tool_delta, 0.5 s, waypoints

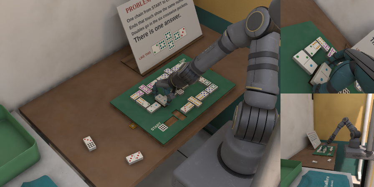R 84 978 962, 1 100 -1, -70 1 71, 49, tips 13 7 104, 18 69 105, 3 69 105. Base. Camera 1017, 0 70 71, 100 0 0

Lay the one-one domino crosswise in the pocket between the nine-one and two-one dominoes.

R500501506500500500485t500512499i500494500m500494499 B499500500
